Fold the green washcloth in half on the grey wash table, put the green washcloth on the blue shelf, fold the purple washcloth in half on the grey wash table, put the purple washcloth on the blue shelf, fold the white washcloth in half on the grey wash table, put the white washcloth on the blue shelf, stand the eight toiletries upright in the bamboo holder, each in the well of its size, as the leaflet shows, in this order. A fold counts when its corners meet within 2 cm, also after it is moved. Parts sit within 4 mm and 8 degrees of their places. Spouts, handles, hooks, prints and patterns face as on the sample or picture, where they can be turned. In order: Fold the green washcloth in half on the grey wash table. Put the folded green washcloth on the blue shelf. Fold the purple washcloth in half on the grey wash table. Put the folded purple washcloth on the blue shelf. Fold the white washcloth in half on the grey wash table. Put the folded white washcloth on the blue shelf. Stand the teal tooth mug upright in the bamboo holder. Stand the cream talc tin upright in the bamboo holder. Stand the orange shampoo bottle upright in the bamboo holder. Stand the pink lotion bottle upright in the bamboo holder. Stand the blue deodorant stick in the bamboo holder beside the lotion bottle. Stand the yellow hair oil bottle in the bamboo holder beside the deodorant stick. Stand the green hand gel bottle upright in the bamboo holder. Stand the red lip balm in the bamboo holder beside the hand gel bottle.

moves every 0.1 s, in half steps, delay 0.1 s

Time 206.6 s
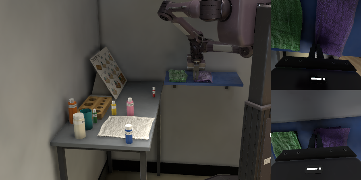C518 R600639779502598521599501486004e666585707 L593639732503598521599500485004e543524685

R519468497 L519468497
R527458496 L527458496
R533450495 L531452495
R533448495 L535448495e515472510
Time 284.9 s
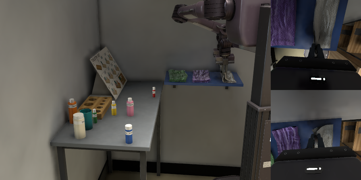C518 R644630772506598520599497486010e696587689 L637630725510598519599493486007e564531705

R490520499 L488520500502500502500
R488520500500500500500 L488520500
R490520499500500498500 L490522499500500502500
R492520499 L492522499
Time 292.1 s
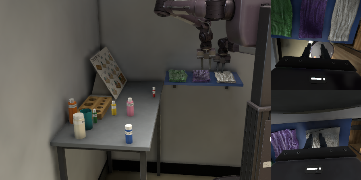C518 R644639774497598518599505486021e694588687 L607618720509598519599493486034e537519686

hold
hold
R502502498500500500496
hold
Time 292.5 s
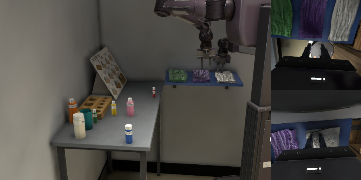C518 R644640773497598518599505486018e694588687 L607618720509598519599493486034e537519686

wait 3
R502498498
R502494498500500500503
R500490498
R498488498
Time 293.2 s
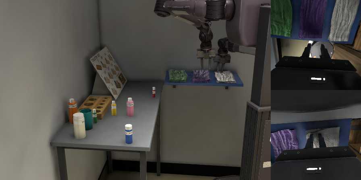C518 R644639773497598518599505486017e694588687 L607618720509598519599493486034e537519686

R490488501
R482490502
R470490502
R462492503
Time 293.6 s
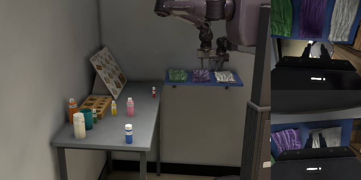C518 R639637774497598518599505486021e692587689 L607618720509598519599493486034e537519686

R468496502
R480498501
R492504499
R498510500
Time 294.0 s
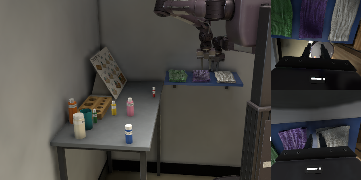C518 R634637775497598518599505486021e689585691 L607618720509598519599493486034e537519686

R502514498
R502514498
R502510498
hold
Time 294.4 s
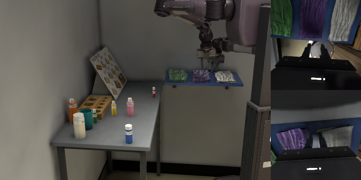C518 R634640775497598518599505486021e689585691 L607618720509598519599493486034e537519686

R502502498
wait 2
R502494498 L495498495
R504486497 L487496490
R504478497 L478494485
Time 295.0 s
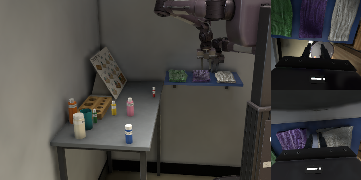C518 R634639775497598518599505486021e689585691 L607618720509598519599493486034e536519685

R506472497 L473492481
R507470495 L467492480500502500500
R513472490500500500506 L463492477500504500500
R518472485502500500500 L458490473500508502500
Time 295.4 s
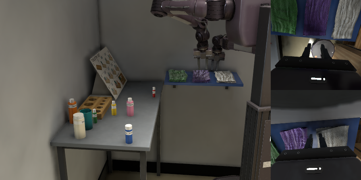C518 R634634775497598518599505486021e689585691 L600617717510598519599493485034e531519678

R523470479504498499513 L452488470500512502500e470488437
R530470470506496497500 L443486467500514502500
R536468467506496497518 L439486464501518504503
R537468463506496497500 L434486460499520504500
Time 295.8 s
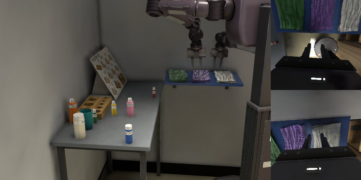C518 R639628770498598521599505488034e694588686 L589614711510598519597494477034e524517662

R539468462506496497509 L432484461499522504500
R541470460508496497500 L434484460501522504500
R543470460508496497509 L434486462501524504504
R543472460506494497500 L436486462499524504500
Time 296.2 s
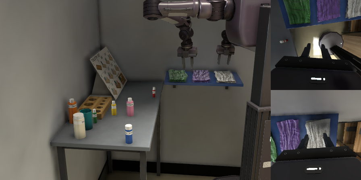C518 R647621762499597526600503491051e703592679 L574611702511598517592496462037e519519639

R541474460506494497507 L439486466499522504500
R537476463506496497500e528506468 L443488467501522504500
R534478467506498497506 L448488471501520504500
R531482472506498497500 L456490474499516504503
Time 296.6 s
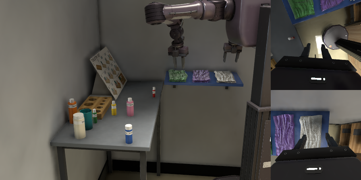C518 R657615753500595531600501496073e712594670 L559608694512598515583499445038e523524616

R525486476504496497500 L465492478499514504500
R518490483502498500500 L478494485500510502500
R513492488502500500500 L487496490500506500500
hold
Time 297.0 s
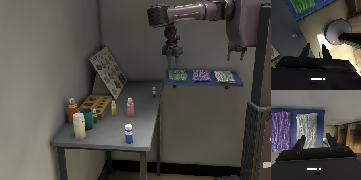C518 R661612749500594534600500497073e716594666 L552607690511598514578500437041e524525612

R504498497
L502498500500500502500
hold
hold
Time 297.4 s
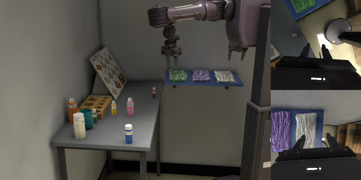C518 R661612748501594534600500497073e717593666 L551607690511598513577500437041e524525611

hold
L504498497
hold
L504498499
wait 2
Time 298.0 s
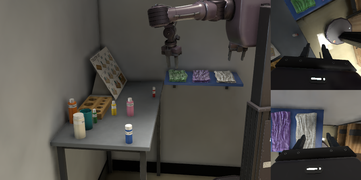C518 R661612748501594534600500497073e717593666 L551607690511598513577500437041e524525611

hold
B500501501
B501503506
B503505514
B504508522
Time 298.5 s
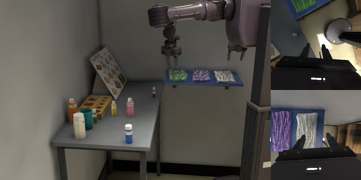C518 R658612748500594534600500499073e715593668 L549607688510599514579500438041e524525609

B505511528
B506514534
B507516541
B507518548
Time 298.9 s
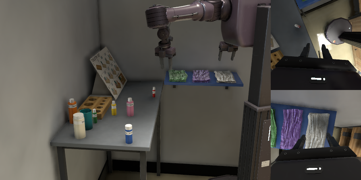C518 R643612750497594534600500508073e708593673 L539607680509599514584500445041e521525601

B508521553
B509523558
B510525563
B511526568
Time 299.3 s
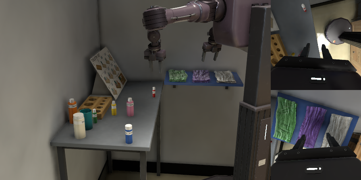C518 R613612748491594533597500524073e691593683 L522607662507599516592500460041e518525582

B511528572
B512529575
B512531578
B512532580
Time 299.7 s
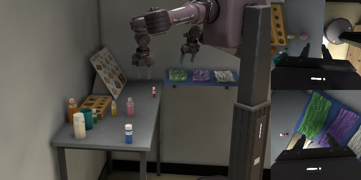C518 R569612736483594530588500548073e658593693 L503607630503599517599500485041e520525548

B512532581
B512532582
B512533583
B513533583
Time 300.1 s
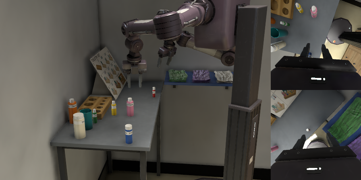C518 R535612717477594526575500566073e635593695 L494607599499598517600500507041e527525527

B513532582
B512531580
B511531577
B511530575
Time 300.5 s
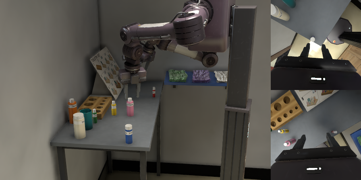C518 R502612687472594519556500583073e604593691 L491607563495598516595500531041e542525501

B511528572
B511526568
B510524563
B509523558
